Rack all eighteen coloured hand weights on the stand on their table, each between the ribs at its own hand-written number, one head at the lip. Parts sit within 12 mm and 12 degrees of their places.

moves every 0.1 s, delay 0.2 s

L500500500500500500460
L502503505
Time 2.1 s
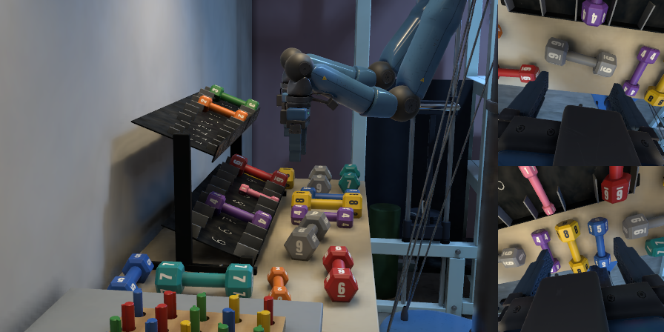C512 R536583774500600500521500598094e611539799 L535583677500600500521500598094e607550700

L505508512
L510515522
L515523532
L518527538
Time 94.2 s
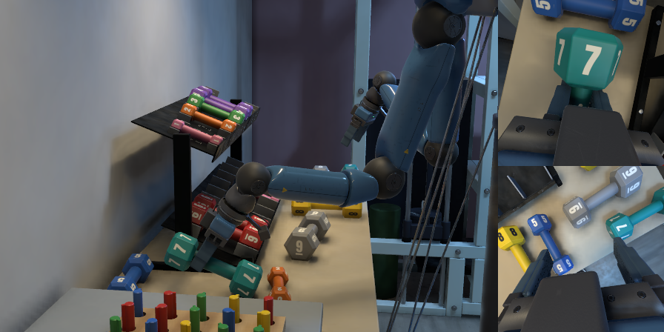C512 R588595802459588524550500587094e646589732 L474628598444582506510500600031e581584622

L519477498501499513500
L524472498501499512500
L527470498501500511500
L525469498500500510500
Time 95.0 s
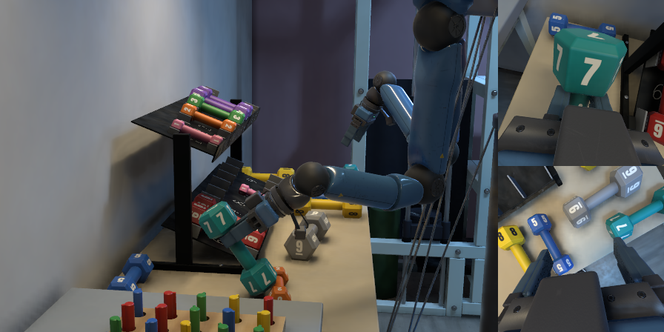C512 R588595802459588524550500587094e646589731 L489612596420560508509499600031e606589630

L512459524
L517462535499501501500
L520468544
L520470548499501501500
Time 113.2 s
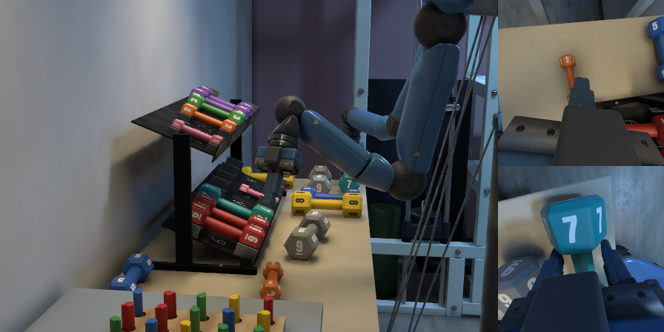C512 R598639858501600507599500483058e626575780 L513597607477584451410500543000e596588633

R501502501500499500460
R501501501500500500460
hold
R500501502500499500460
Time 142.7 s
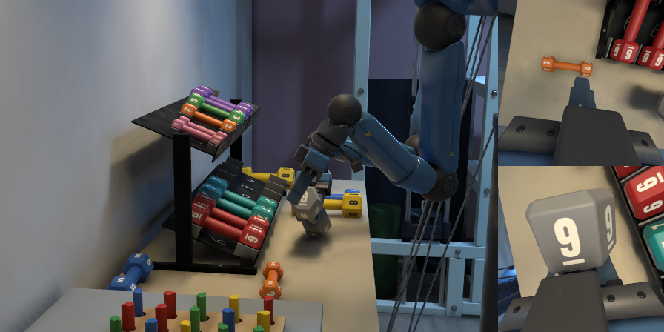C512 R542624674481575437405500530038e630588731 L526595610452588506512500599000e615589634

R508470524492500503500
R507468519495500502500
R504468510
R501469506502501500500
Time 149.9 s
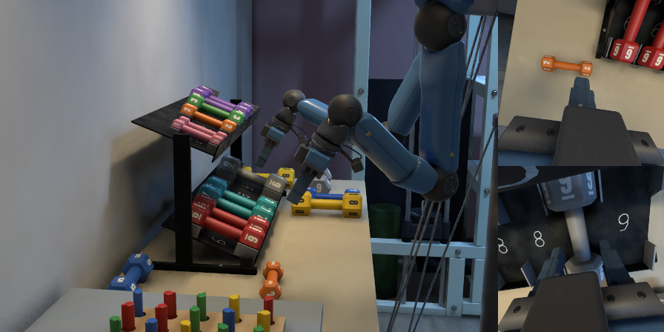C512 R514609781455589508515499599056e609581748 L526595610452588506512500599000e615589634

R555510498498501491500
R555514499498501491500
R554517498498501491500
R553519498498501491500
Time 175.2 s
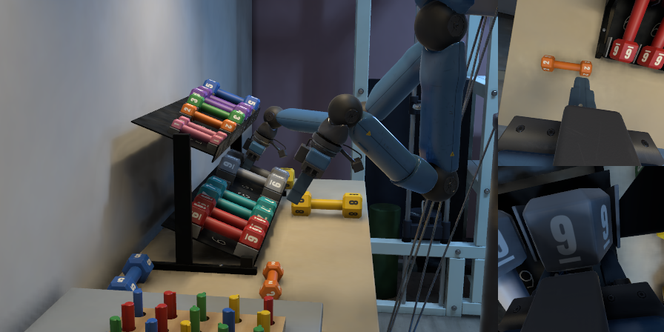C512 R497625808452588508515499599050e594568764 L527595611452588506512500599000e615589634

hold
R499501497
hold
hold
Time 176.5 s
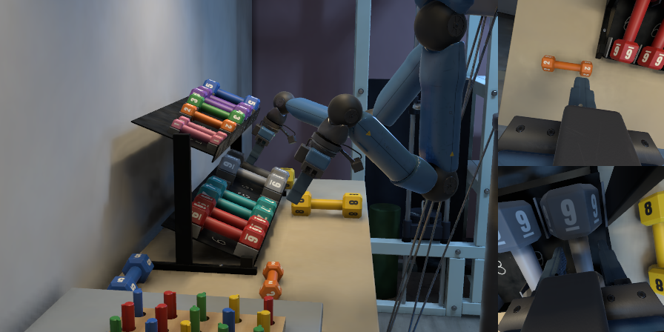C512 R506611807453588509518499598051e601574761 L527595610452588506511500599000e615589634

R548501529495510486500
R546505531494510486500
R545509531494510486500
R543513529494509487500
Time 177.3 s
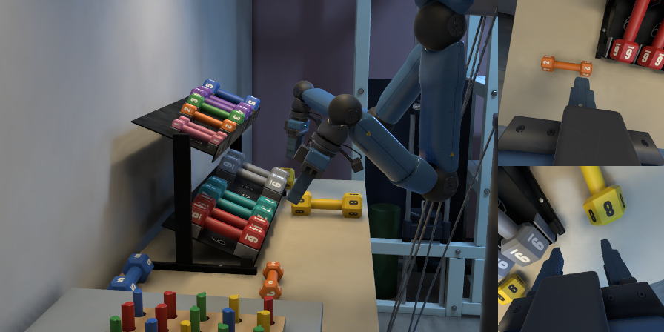C512 R544613830488599505545501590059e606572772 L526595610452588506512500599000e615589634

hold
R500499499
hold
hold
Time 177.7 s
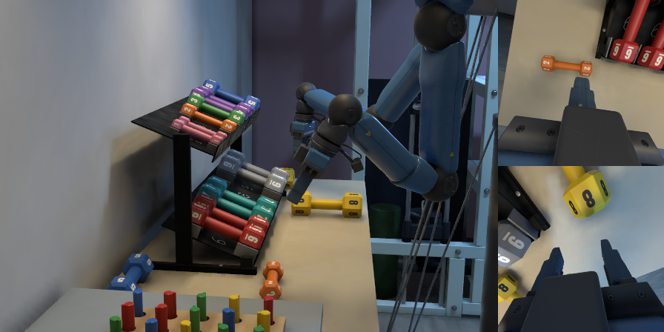C512 R549615834493600503548501588059e607571775 L527595610452588506512500599000e615589634

R501500500 B500494505
B500485513
B501474522
R501502503499500500500 B502464529
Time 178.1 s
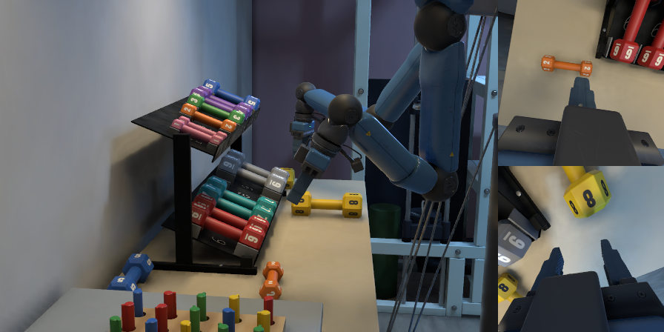C512 R549614834493600503548500588059e606571775 L527596610452588505511500599000e615589635

B502456536
B502450541
B503447544
B504446545
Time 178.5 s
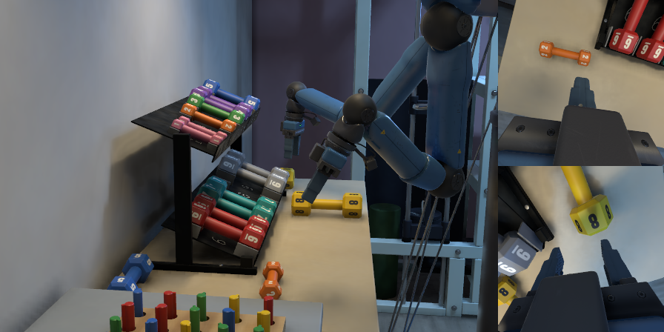C512 R539615839493600502540501592059e602571786 L537595615452588501502500600000e623589646

B504447545
B503450542
B502455538
R500499499 B502462532
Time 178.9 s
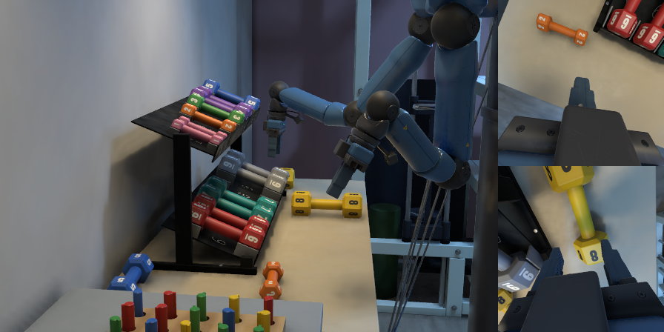C512 R523615847493600501527501596059e593571802 L552595624452588494489500599000e633589667

B501470526
B500480517
B500491508
hold
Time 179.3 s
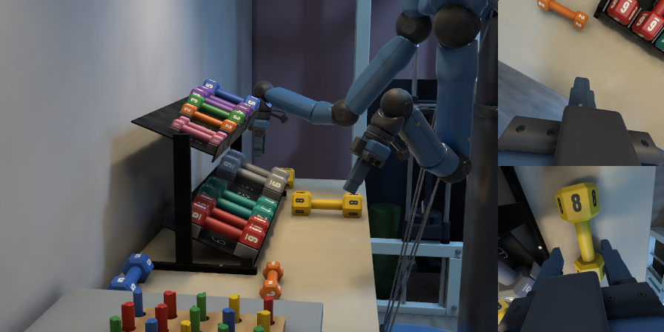C512 R511615851493600500517501599059e584571813 L562595632453588489478500598000e638589683

hold
hold
hold
hold
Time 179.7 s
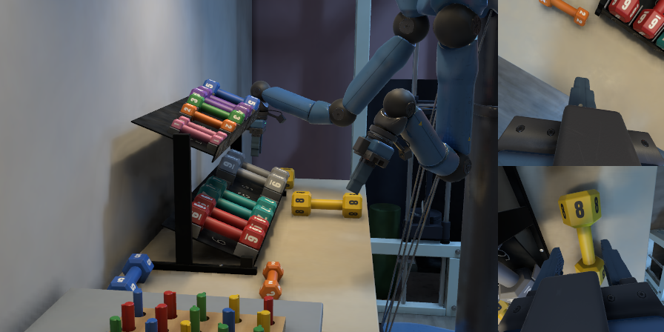C512 R509615850493600500515501599059e583571814 L564595632453588489477500597000e639589685

hold
hold
hold
R501508500
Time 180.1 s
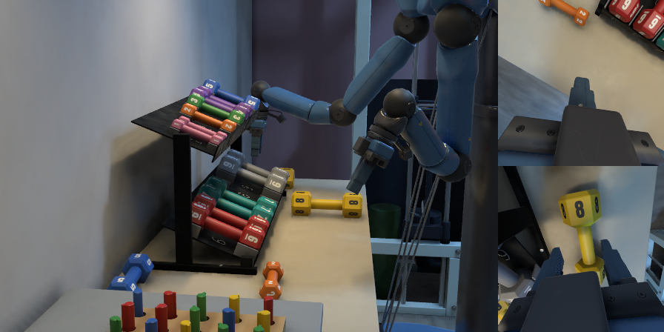C512 R509615850493600500515501599059e583571814 L564595633453588489477500597000e639589685

R502517502
R503521504501501500500
R503519503
R502511501
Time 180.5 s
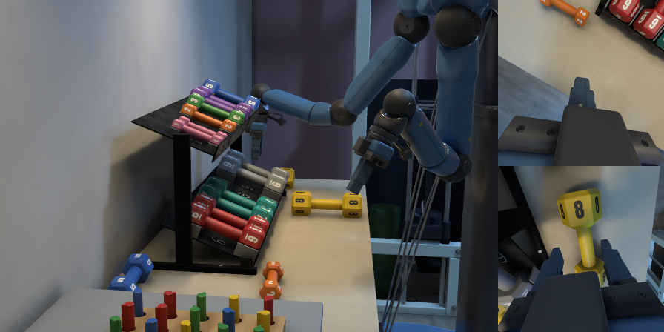C512 R510618851493600500515501599059e584571814 L564595632453588489477500597000e639589685

R500503501
hold
R500499500
R500501500
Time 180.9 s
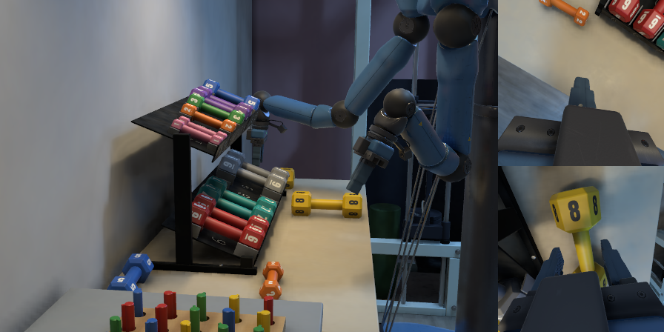C512 R510624852493600501516500599059e585572814 L564595633453588489477500597000e639589685

R500507500
R500515500
R499525500
R498533500
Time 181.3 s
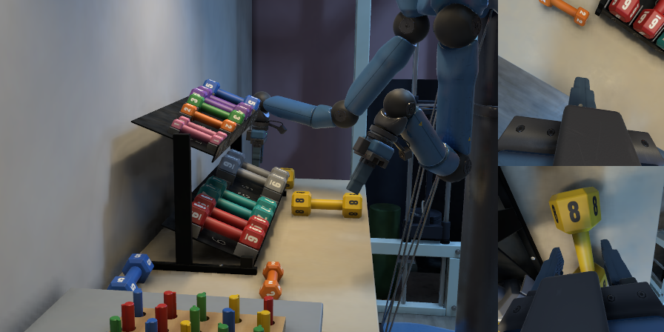C512 R510625852493600501516500599059e585572814 L564595632453588489477500597000e639589685

R497532501
R496527501
R496521500
R496514500
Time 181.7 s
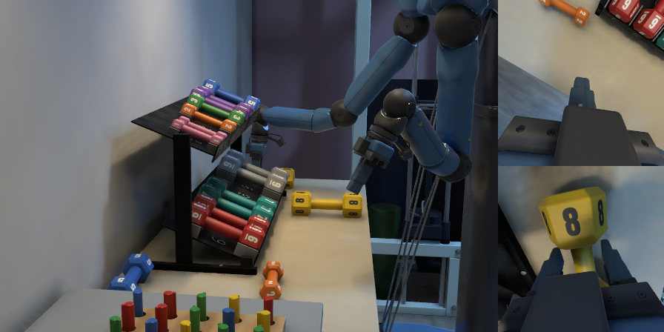C512 R509638852493600501516500599059e584571814 L564595632453588489477500597000e639589685

R498507500
hold
hold
R500500500500500500460
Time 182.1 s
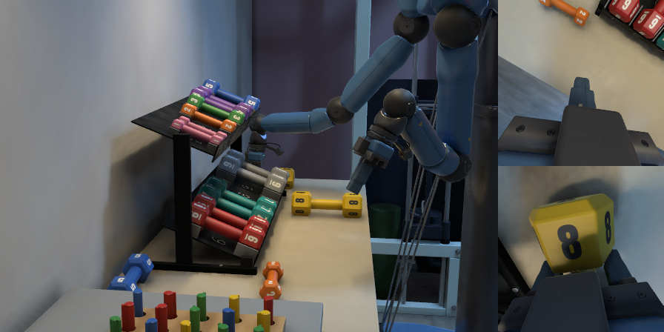C512 R508645852493600501516500599059e581569815 L564595632453588489477500597000e639589685

R500500500500500500460
R500499500500500500460
hold
R499500501500500500460
R499500500500500500490
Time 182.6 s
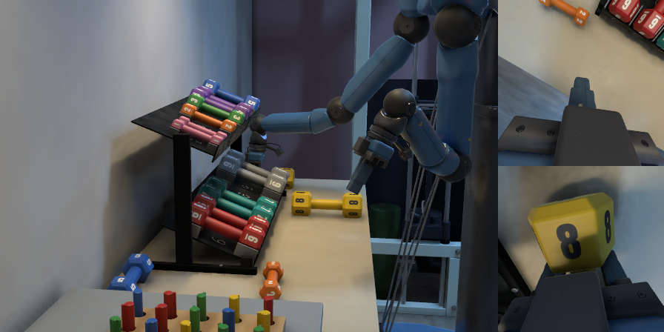C512 R508645852493600501516500599043e582569815 L564595633453588489477500597000e639589685

R499500500500500500490
R499500500500500500490
hold
hold
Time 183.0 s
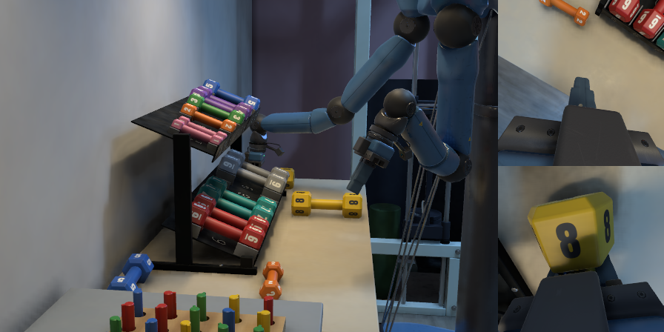C512 R508645852493600501516500599037e582569815 L564595632453588489477500597000e639589685

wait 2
R499495500
R499491500500500502500
R499488500501500504500
R499484500501500507500
R499481500502500510500
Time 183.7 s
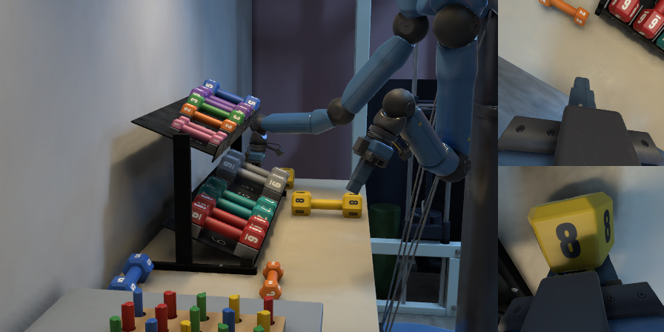C512 R508645852493600501516500599037e583570815 L563595633453588489477500597000e639589685

R499480500502500512500
R500481500502500512500
R501476500502500512500
R502476500502500513500
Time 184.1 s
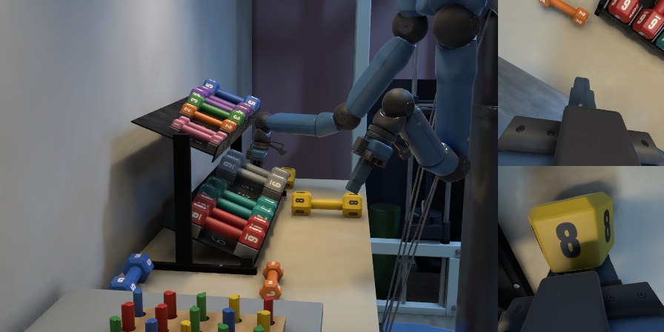C512 R508642852484599503516500599037e588575813 L563595633453588489477500597000e639589685

R503477499502500514500
R504477499503500516500
R505477499503500519500
R506478499503500521500
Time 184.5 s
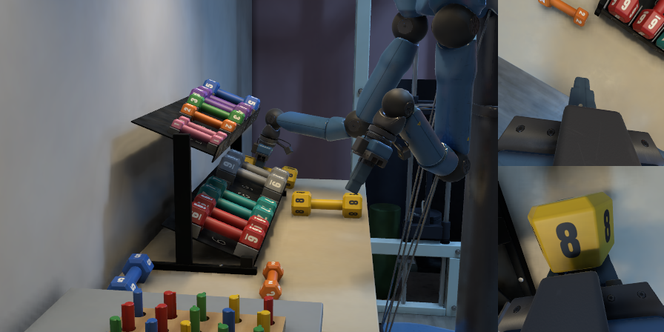C512 R509636852468595505516500599037e598581809 L563595633453588489477500597000e639589685

R507480498503500521500
R508482498504500521500
R509483498503500520500
R512481498503500518500
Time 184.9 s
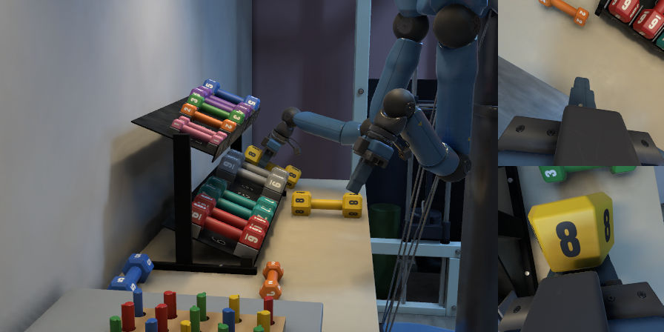C512 R512629851446584509516500599037e611586803 L564595633453588489477500597000e639589685

R516477497503500516500
R521472496502501513500
R525468496502501509500
R521471496502500506500
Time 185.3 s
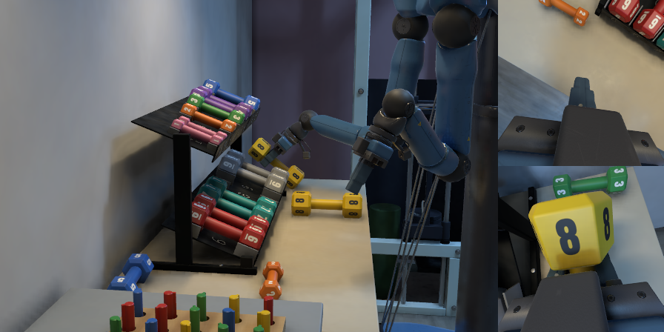C512 R516622850427568511516500599037e623589796 L563595633453588489477500597000e639589685

R515467497501500504500
R509464497501500502500
R505459495501500500500
R505463486
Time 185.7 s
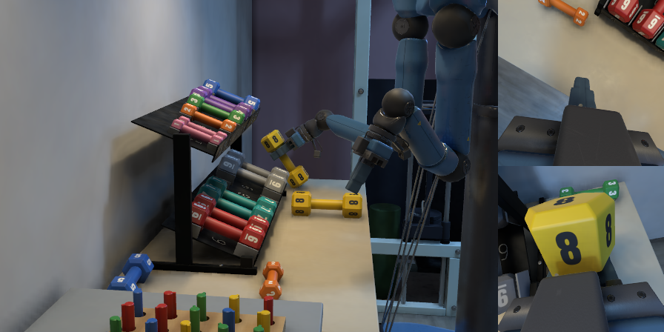C512 R525615849420559513516501599037e632590789 L563595633453588489477500597000e639589685

R506466475501500499500
R508470463
R509470454500499499500
R508471450
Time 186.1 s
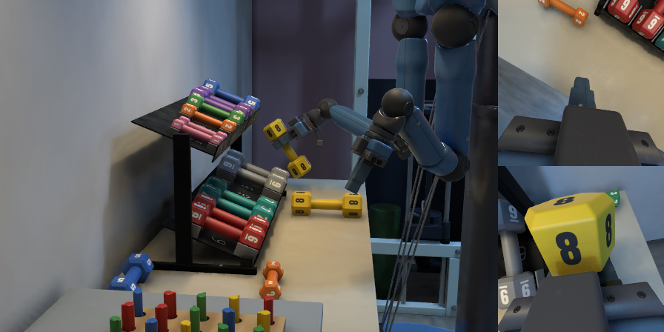C512 R527605844420559513516500599037e635589787 L563595633453588489477501597000e639589685

R507472448500500499500
R505474448
R504476448501499499500
R502478448501499499500
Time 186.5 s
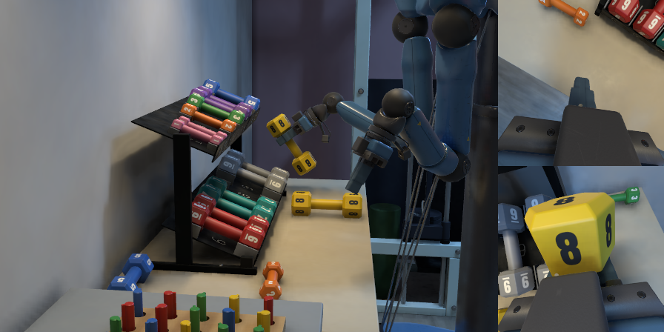C512 R529598823421560513516501599037e645588783 L563595633453588489477500597000e639589685

R500479447
R498480447
R496481447
R493484447
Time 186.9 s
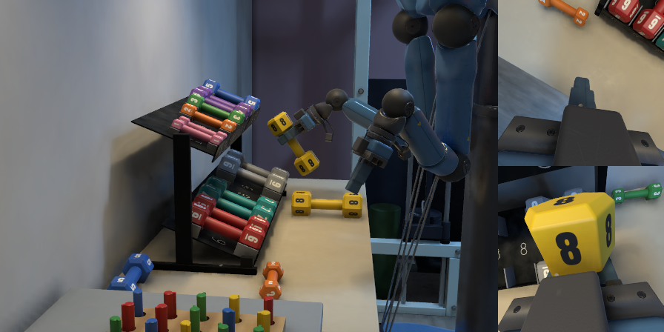C512 R529593800421560513516500599037e650588788 L563595633453588489477500597000e639589685

R491487448
R488490449
R486493452
R485496459499499500500
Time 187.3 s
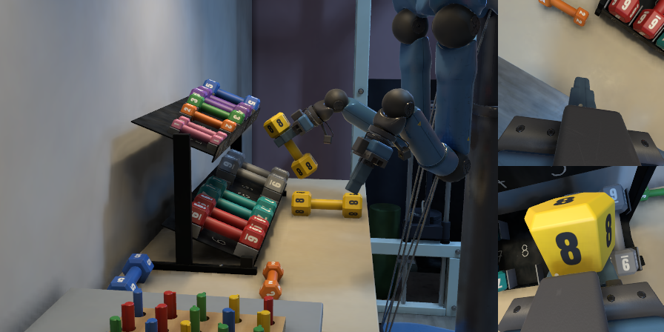C512 R525591777421560513516500599037e641589792 L563595633453588489477500597000e639589685

R486498467500499500500
R489497478
R494494487500500499500
R499491494
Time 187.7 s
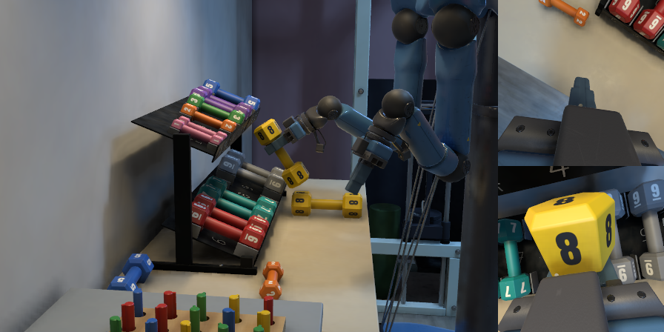C512 R516595759420558512515500599037e629589788 L563596632453588489477500597000e639589685

hold
hold
hold
R504489500499500498500
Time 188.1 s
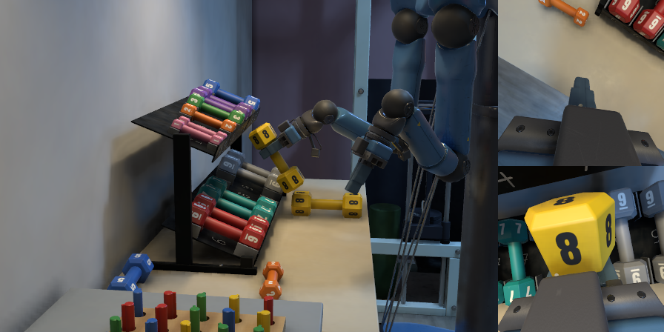C512 R513596755419558512515500599037e626589786 L563596633453588489477500597000e639589685

hold
R501490500499500498500
R496493501499500497500
R488498502
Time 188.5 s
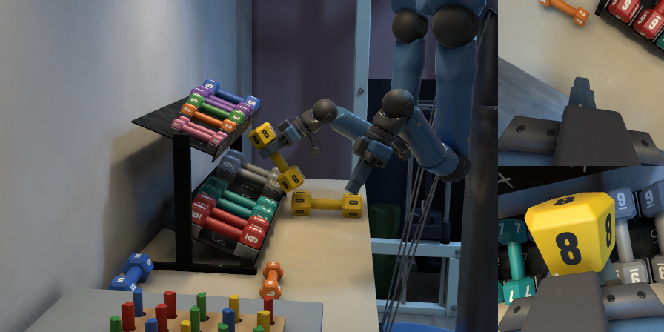C512 R513596756420559512515500599037e626589786 L563596633453588489477500597000e639589685

R481503503499500498500
R479508503499500497500
R480510502499499495500
R483511502498500492500
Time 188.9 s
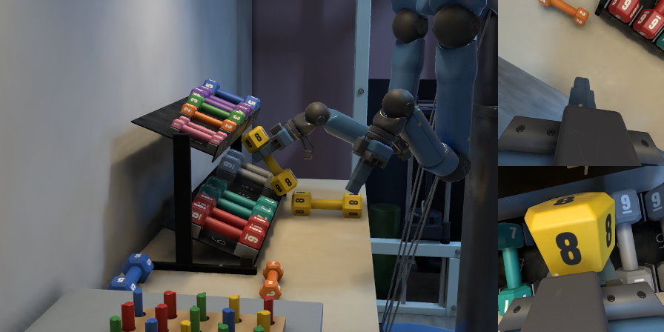C512 R506600757421560512515500599037e622589784 L563596633453588489477500597000e639589685

R487511501498500489500
R490509500498500487500
R493510500498500487500
R494512500498500489500
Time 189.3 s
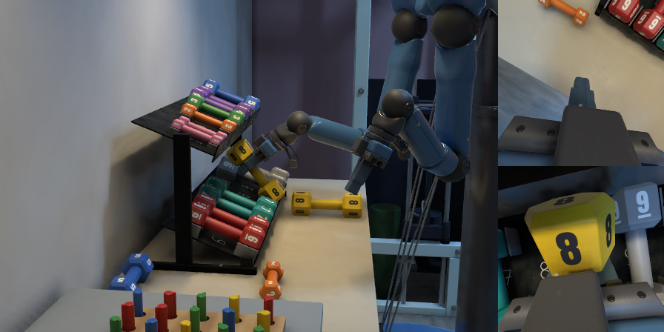C512 R496610758426567510514500599037e613587781 L563596633453588489477500597000e639589685

R495513500498500490500
R497512500498500492500
R499509500499500494500
R498514500500500497500
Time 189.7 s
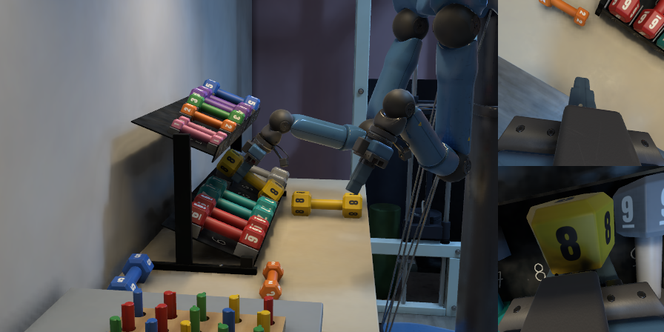C512 R492618759442581508514500599037e601583779 L563596633453588489477500597000e639589685

R500502500500500499500
R502496500500500500500
R501493499500500501500
R501494500500500500500
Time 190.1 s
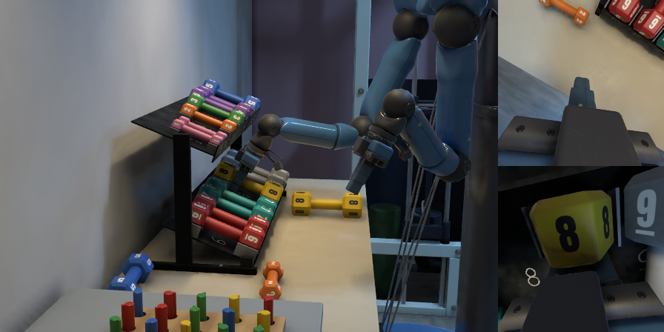C512 R490625759451587506514501599037e596581778 L563596633453588489477500597000e639589685

R501494500
hold
hold
R499503500500500501512
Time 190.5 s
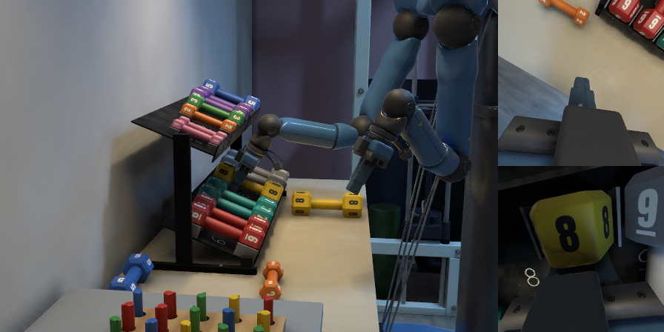C512 R490625759452587506514501599037e595581778 L564595632453588489477500597000e639589685

hold
hold
hold
hold
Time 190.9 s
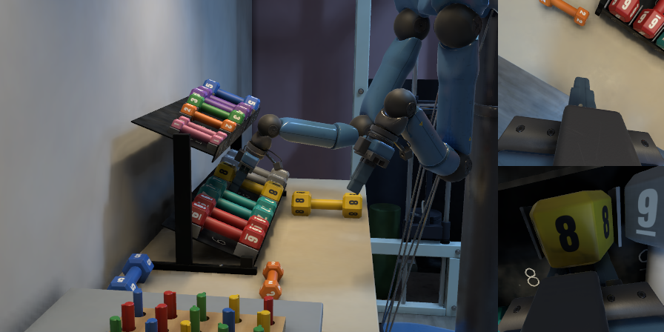C512 R490625759452587506514501599037e595580778 L564595633453588489477500597000e639589685

hold
hold
hold
hold
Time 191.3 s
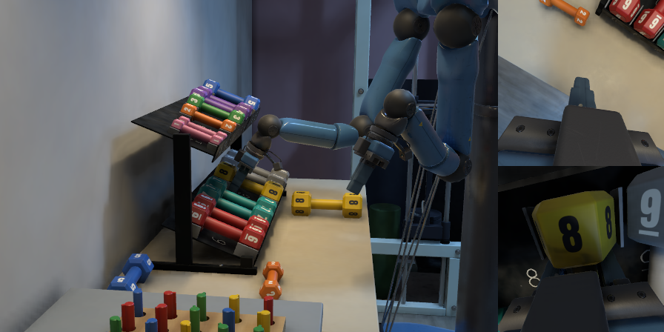C512 R490625758451587506515501599048e595581778 L564595632453588489477500597000e639589685

R503497501 L495502498500497499540
R507491501 L491504495500494499540
R512482500 L486507492501490498540
R518474500 L483509489501486497540
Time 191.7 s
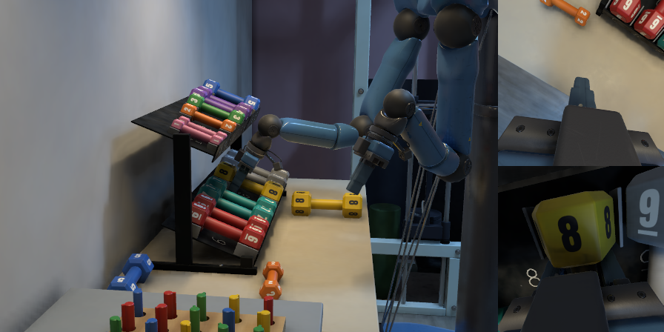C512 R490625759451587506515501599049e595581778 L563596632454588488475500597000e638589684

R524472504501500500500 L480511487501484496540
R531478511 L479512486502483496529
R536485520 L478512487502483497500
R539491529 L477512487502483497500
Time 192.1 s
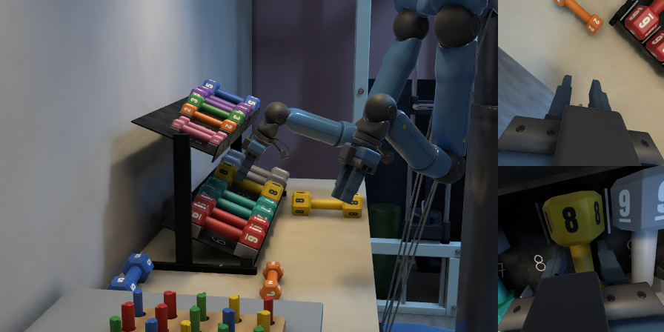C512 R497614759451587506514501599049e600583779 L555600628461590481457500590036e633589679

R539494535 L477512487502484497500
R537495538501501498500 L478512487502484497500
R535495539 L479512488503483497500
R534495540 L478512488503483498500
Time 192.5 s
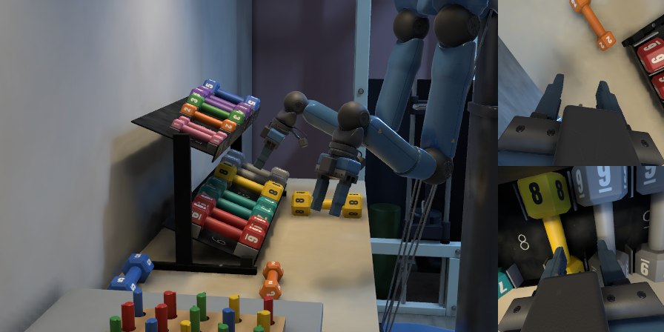C512 R512608771451587506514501599049e613587784 L545606622472593476435500576051e623588673

R532495541 L478512488503483498500
R531494542 L478512488503483498500
R530492542 L478512488503483498500
R529492542501501499500 L478512489504484499500
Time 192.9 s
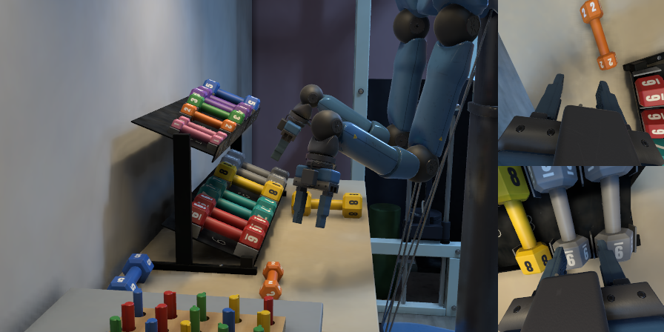C512 R526604788451587507515500599049e626589789 L536612616482595474417500556051e611585668

R528492542 L478512489504484499500
R529492542500501498500 L478512489504483499500
R529493542 L478511489504484499500
R529493541 L480510490503486499500
